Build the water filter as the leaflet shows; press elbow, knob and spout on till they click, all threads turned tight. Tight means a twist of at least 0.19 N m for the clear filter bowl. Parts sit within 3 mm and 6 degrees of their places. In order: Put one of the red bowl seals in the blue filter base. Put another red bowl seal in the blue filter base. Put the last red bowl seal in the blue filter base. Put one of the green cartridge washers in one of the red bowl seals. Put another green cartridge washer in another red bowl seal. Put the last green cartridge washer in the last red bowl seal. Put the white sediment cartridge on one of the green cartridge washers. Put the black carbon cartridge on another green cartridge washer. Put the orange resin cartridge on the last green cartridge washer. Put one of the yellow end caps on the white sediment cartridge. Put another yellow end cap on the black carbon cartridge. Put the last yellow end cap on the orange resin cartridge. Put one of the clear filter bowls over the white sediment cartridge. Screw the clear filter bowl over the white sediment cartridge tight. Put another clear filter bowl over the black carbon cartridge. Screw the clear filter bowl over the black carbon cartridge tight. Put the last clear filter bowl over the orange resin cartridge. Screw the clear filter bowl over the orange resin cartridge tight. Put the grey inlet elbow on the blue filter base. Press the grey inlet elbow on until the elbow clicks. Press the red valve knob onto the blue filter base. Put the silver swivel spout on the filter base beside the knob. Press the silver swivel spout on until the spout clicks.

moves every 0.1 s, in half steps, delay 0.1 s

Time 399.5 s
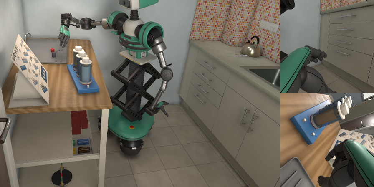C528 R371641670467591474554496416025t515519625i515574626m506543575r490540566l478539559e395619775 L590756672579555527497548413096t515512623i521394624m504394625r487393622l472396602e569667651

R462540542492464507500
R470526536493462508500
R471516530493462508500
R472514532493464508500
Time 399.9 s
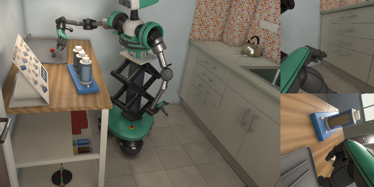C528 R365648677470588462572494430025t515519625i515574626m506543575r490540566l478539559e398622781 L590756672579555527497548413096t515512623i521394624m504394625r487393622l472396602e569667651

R469510534492464507500
R469506534492464507500
R467504535492464507500
R467502535493464508500
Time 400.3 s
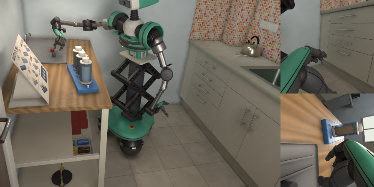C528 R359649684478583449588495454025t515519625i515574626m506543575r490540566l478539559e398623779 L590756672579555527497548413096t515512623i521394624m504394625r487393622l472396602e569667651

R465502536493464508500
R465500536493464508500
R469504534492464507500
R471508530492464507500
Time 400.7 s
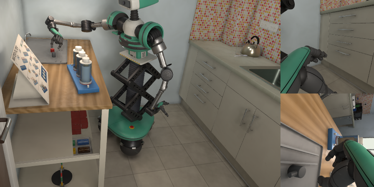C528 R352649691488579440597498477025t515519625i515574626m506543575r490540566l478539559e396624773 L590756672579555527497548413096t515512623i521394624m504394625r487393622l472396602e569667651

R480522521496476505500e490494471
R486532512499488503500
R495526507
hold
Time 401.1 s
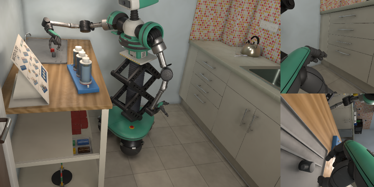C528 R348653695495577436600500492025t515519625i515574626m506543575r490540566l478539559e394624767 L590756672579555527497548413096t515512623i521394624m504394625r487393622l472396602e569667651

R500500500
hold
hold
hold
R496514497498500501500
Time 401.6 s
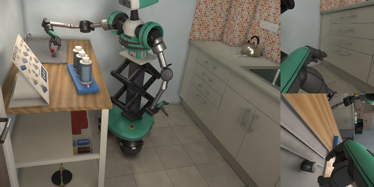C528 R348655695495577436600500492025t515519625i515574626m506543575r490540566l478539559e394624767 L590756672579555527497548413096t515512623i521394624m504394625r487393622l472396602e569667651

R495530496t500504500i500496500
R495546496t500506500i500494500
R498548497t500506500i500493500
R500534500t500505500i500493500
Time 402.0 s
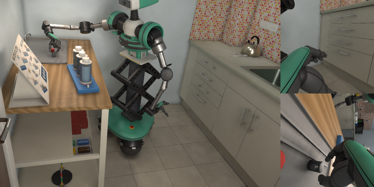C528 R347661694495576435600500492019t515523625i515570626m506543575r490540566l478539559e395626766 L590756672579555527497548413096t515512623i521394624m504394625r487393622l472396602e569667651

R501514502t500505500i500493500
Rt500505500i500493500
Rt501507498i501491497m500500499r500500499
Rt502524492i504476490m500500497r500500497l501501498
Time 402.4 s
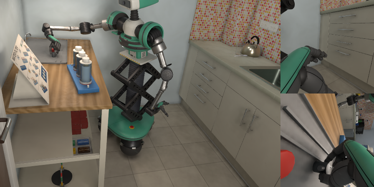C528 R347664694495576435600500492013t515526625i515565627m506543575r490540566l478539559e395627765 L590756672579555527497548413096t515512623i521394624m504394625r487393622l472396602e569667651

Rt504539482i507463480
Rt505544478i508460477m500500497r500500497l501501497
Ri508460477m500500497r500500497
Rt506542479m500500497l500500498
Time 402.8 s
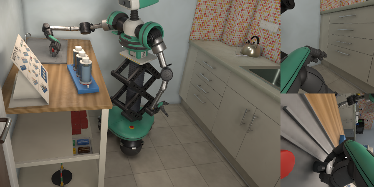C528 R347664694495576436600500492010t515528624i516563625m506544571r490540563l479540557e395627765 L590756672579555527497548413096t515512623i521394624m504394625r487393622l472396602e569667651

R500488500500502500500m500500497r500500497l500500498
R500466500500506500500i509458476m500500497l500500498
R500438500500514500500t506540480m500500497r500500497l500501498
R502414499500526500500
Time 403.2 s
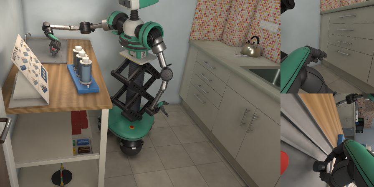C528 R347660694493576436599500489010t515529624i515564625m506544567r491540560l479540554e395627766 L590756672579555527497548413096t515512623i521394624m504394625r487393622l472396602e569667651

R503402498498536501500m500500497r500501497l500501498e507470558
R503398498498540501500e510466559
R500406491499540498500e508468543
R493420476499540498500t505540480m500501498r499501499l500501499
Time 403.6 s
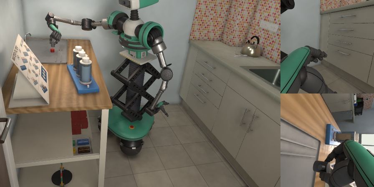C528 R347641694477576440594501466010t515529624i515564625m507544564r491541557l478541552e396621776 L590756672579555527497548413096t515512623i521394624m504394625r487393622l472396602e569666651

R482444453500540500500
R472464431498540501500
R477482423498540501500
R489494432498540501500
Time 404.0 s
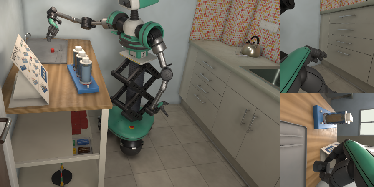C528 R343631684462577448581500441010t515529624i515564625m507545563r490542556l478542551e395618776 L590756672579555527497548413096t515512623i521394624m504394625r487393622l472396602e569667651

R508498454498540501500
R523498476498540501500
R536500494498540501500
R544500500498540501500
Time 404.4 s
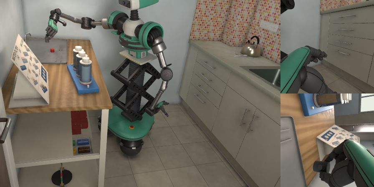C528 R343630676450576459564501423010t515529624i515564625m507545563r490542556l478542551e395618776 L590756672579555527497548413096t515512623i521394624m504394625r487393622l472396602e569667651

R546506504500540500500
R541510504499540498500
R534524504499540498500
R529542502499540498500
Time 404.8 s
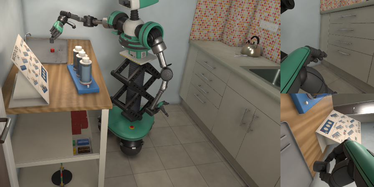C528 R352632678440576476537501407010t515529624i515564625m507545563r490542556l478542551e399616784 L590756672579555527497548413096t515512623i521394624m504394625r487393622l472396602e569666651

R521552500499536498500
R512550498499528498500
R503534498498518501500
R500516500
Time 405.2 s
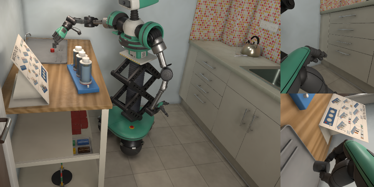C528 R356642678436577490515500401010t515529624i515564625m507545563r490542556l478542551e400617786 L590756672579555527497548413096t515512623i521394624m504394625r487393622l472396602e569667651

R500504500500504500500
hold
hold
hold
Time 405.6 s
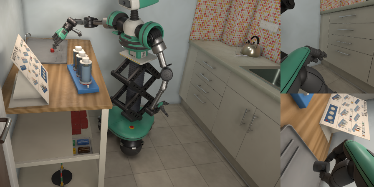C528 R356643678436576492512500401010t515529624i515564625m507545563r490542556l478542551e400618786 L590756672579555527497548413096t515512623i521394624m504394625r487393622l472396602e569667651

R500490500e500490500 L499492498e501492502
R501476502e504482500 L499480498e499480503
R501458502e506472499 L499466498498500501500e498466505
R501448502e510468497 L500454500e501454506
R501440502e509464495 L498444501e508448507
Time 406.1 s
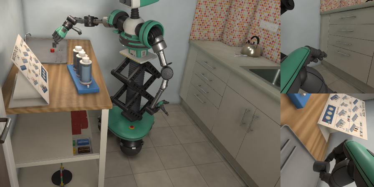C528 R356639678436576492513500401010t515529624i515564625m507545563r490542556l478542551e400615785 L589753672579555527496548412096t515512623i521394624m504394625r487393622l472396602e570663652

R501444502501500502500e509464495 L500444500e510450506
R500452500e507464496 L500450500e506454506
R500458500e507464496 L500456500e499458507
R499456498e507464496 L500456500e498458508
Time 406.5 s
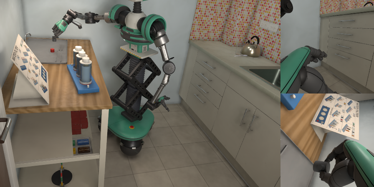C528 R356627678435576492513500401010t515529624i515564625m507545563r490542556l478542551e402608784 L589742672579555527496548412096t515512623i521394624m504394625r487393622l472396602e571653653

R500458500e507464496 L501456502e498458508
R500456500e507464496 L501452502e501456506
R502456499e507462496 L501452502e501456506
R500458500e507462496 L502454499e498456505
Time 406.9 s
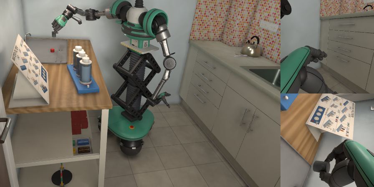C528 R356618678435576492513500401010t515529624i515564625m507545563r490542556l478542551e403600783 L589733672579555527496548412096t515512623i521394624m504394625r487393622l472396602e571644654

R500458500e507462496 L503454501e497456506
R500460500e507462496 L501456502502500499500e494458506
R500466500499500498500e507466496 L502462503e486462508
R498480501e507478496 L501476502e479474507
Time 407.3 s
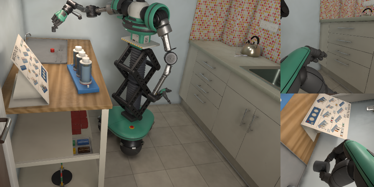C528 R356610678435576492513500401010t515529624i515564625m507545563r490542556l478542551e405592783 L590723672579555527497548412096t515512623i521394624m504394625r487393622l472396602e571635655

R497492499
hold
hold
hold
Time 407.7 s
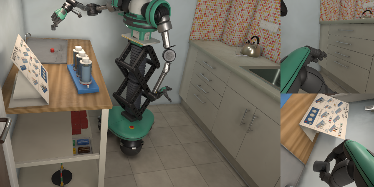C528 R356608678436576492513500401010t515529624i515564625m507545563r490542556l478542551e406590782 L590721673579555527497548413096t515512623i521394624m504394625r487393622l472396602e568632656

hold
hold
B500502500
B500505499
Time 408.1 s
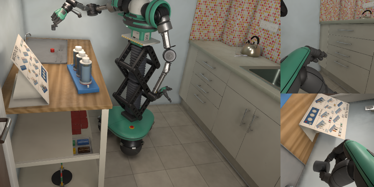C528 R356607678436576492513500401010t515529624i515564625m507545563r490542556l478542551e406590782 L590721672579555527497548413096t515512623i521394624m504394625r487393622l472396602e569632656

R502498499 B500510497
B501515495
B501520493
B501524492
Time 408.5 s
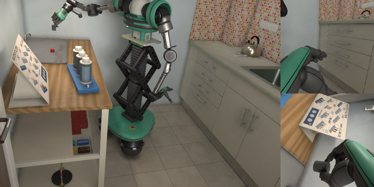C528 R357608677436576492512500401010t515529624i515564625m507545563r490542556l478542551e408590780 L591720669579555527496548412096t515512623i521394624m504394625r487393622l472396602e570632653

B501529490
B501534489
B501538487
B501542486
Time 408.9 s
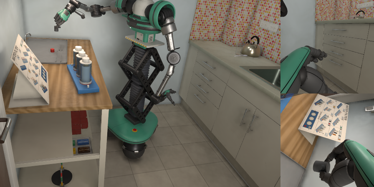C528 R362608673436576493510500400010t515529624i515564625m507545563r490542556l478542551e417590774 L596720660580555525494548413096t515512623i521394624m504394625r487393622l472396602e576632643

B502546485
B502549484
B502552482
B502555481
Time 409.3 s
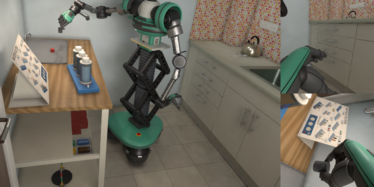C528 R373607664435576496505500400010t515529624i515564625m507545563r490542556l478542551e430590764 L606720641581555521490548413096t515512623i521394624m504394625r487393622l472396602e584632626

B503559480
B503561480
B503563479
R501500497502500499500 B503564479
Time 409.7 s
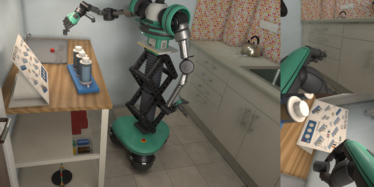C528 R384607654435576500500500400010t515529624i515564625m507545563r490542556l478542551e447590750 L616720618582555517485548414096t515512623i521394624m504394625r487393622l472396602e593632604

B503566478
B503567478
B503568477
B503568477
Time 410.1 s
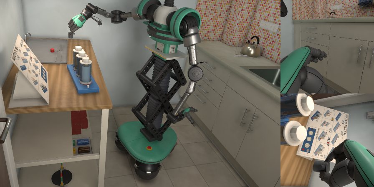C528 R395608642436576504495500400010t515529624i515564625m507545563r490542556l478542551e465590733 L624720594583555513481548415096t515512623i521394624m504394625r487393622l472396602e602632579

B503568477
B503567478
B503566478
B503565478
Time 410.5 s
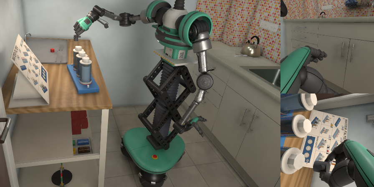C528 R409607626436576508487500401010t515529624i515564625m507545563r490542556l478542551e483590715 L634721562583555507475548416096t515512623i521394624m504394625r487393622l472396602e610632552

B503564479
B503562480
B502560480
B502558480
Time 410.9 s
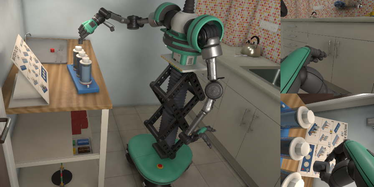C528 R419607612437576512482500402010t515529624i515564625m507545563r490542556l478542551e499590696 L640721535584555502470548418096t515512623i521394624m504394625r487393622l472396602e615632526

B502555482
B502551483
Rt504540480r500501499 B502547484
B502544485
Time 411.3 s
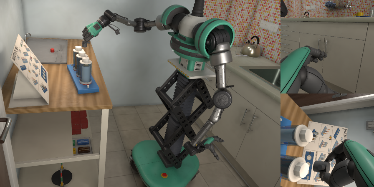C528 R427607601437576515477500403010t515529624i515564625m507545563r490542556l478542551e511590679 L644721513584555498466548419096t515512623i521394624m504394625r487393622l472396602e619632503

B502541487
B501536488
B501532489
B501527491
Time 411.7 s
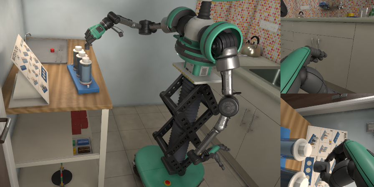C528 R434607590438576518473500404010t513529624i515565625m507545563r490543556l478542551e520590666 L646721493583555494463548421096t515512623i521394624m504394625r487393622l472396602e621632486

B501523493
B500518494
B500513495
B500508497
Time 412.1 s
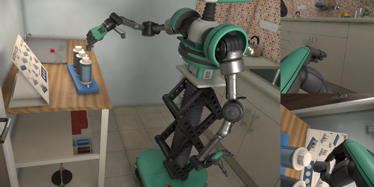C528 R437607584438576519471500404010t513529624i515565625m507545563r490543556l478542551e525590659 L648721482583555492461549422096t515512623i521394624m504394625r487393622l472396602e622632476

hold
L499498503
hold
hold
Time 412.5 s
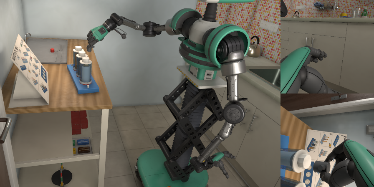C528 R438607583439576520470500405010t513529624i515565625m507545563r490543556l478542551e526590657 L648721480583555492460548422096t515512623i521394624m504394625r487393622l472396602e622632474

hold
R501498497500502500500
R493498492500508500500
R487500485500516500500
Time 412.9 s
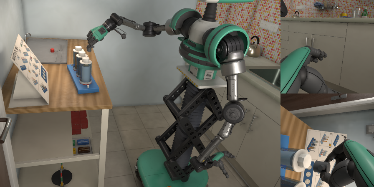C528 R437607583439576520470500405010t513529624i515565625m507545563r490543556l478542551e526590657 L648720480583555492460548422096t515512623i521394624m504394625r487393622l472396602e622632474

R477500476500526500500
R471500468500536500500
R466498464500540500500
R466498464500540500500
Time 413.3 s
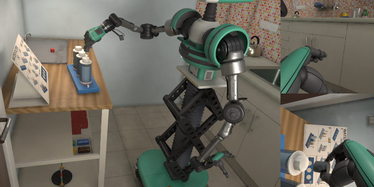C528 R433608580443577529454500411010t513529624i515565625m507545563r490543556l478542551e521593649 L648720480583555492460548422096t515512623i521394624m504394625r487393622l472396602e622632474

R470498467500540500500
R472498467501542502500t507540481
R478498469501542502500
R486498471501540502500
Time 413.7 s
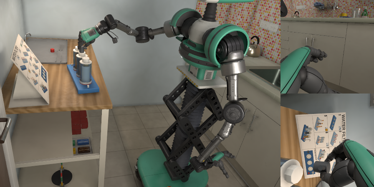C528 R428607574452577542434500425010t513529624i515565625m507545563r490543556l478542551e513595634 L648720480583555492460548422096t515512623i521394624m504394625r487393622l472396602e622632474

R504500470500540500500
R522500469500540500500
R545504470500540500500
R560514476500540500500
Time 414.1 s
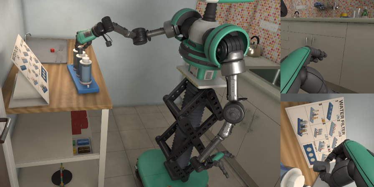C528 R428607568468577555414500450010t514529624i515564625m507545563r490543556l478542551e509595620 L648720480583555492460548422096t515512623i521394624m504394625r487393622l472396602e622632474

R556538482502540499500
R540562489502540499500
R519590494502540499500
R503604498500542500500
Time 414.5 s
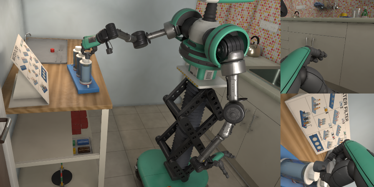C528 R438612565482577562404500472010t514529624i515564625m507545563r490543556l478542551e510598611 L648720480583555492460548422096t515512623i521394624m504394625r487393622l472396602e622632474

R497612499500542500500e512518447
R497608499500538500500
R497590499500524500500
R500568500500510500500
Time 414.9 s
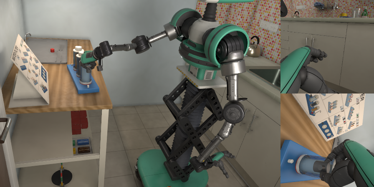C528 R439636564503576564400500504010t514529624i515564625m507545563r490543556l478542551e512603601 L648720480583555492460548422096t515512623i521394624m504394625r487393622l472396602e622632474

R500536500500502500500
hold
R500500500
hold
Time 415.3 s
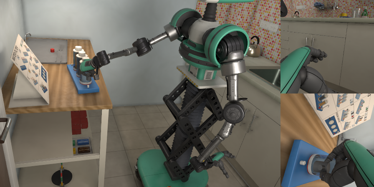C528 R439645564506576564400500509010t514529624i515564625m507545563r490543556l478542551e514604597 L648720480583555492460548422096t515512623i521394624m504394625r487393622l472396602e622632474

hold
R499514503498500501500
R497528504497500504500
R498538505497500504500
R497536504497498504500
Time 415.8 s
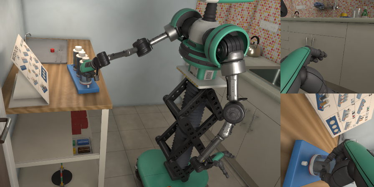C528 R439647565506577564400500509010t514529624i515564625m507545563r490543556l478542551e514605598 L648720480583555492460548422096t515512623i521394624m504394625r487393622l472396602e622632474

R499534503497498504500
R499530503
R501526502
R500520500
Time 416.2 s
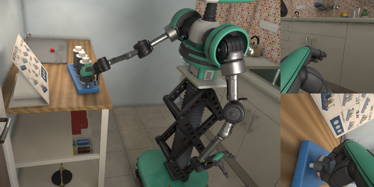C528 R439655565503578563400497508010t514529624i515564625m507545563r490543556l478542551e516608598 L648720480583555492460548422096t515512623i521394624m504394625r487393622l472396602e622632474

R500514500
hold
hold
hold
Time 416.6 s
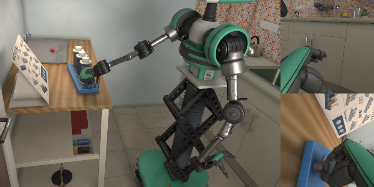C528 R439658565503578563400497508010t514529624i515564625m507545563r490543556l478542551e517608597 L648720480583555492460548422096t515512623i521394624m504394625r487393622l472396602e622632474

hold
hold
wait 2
Rt502522493i504476491
Rt499500500i500499500
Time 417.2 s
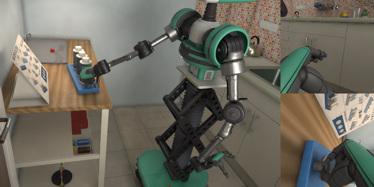C528 R439658565503578563400497508010t514529624i515564625m507545563r490543556l478542551e517609597 L648720480583555492460548422096t515512623i521394624m504394625r487393622l472396602e622632474

Rt500499500i500501500
Rt500499500i500502500
Ri500502500
Rt500498500i500502500
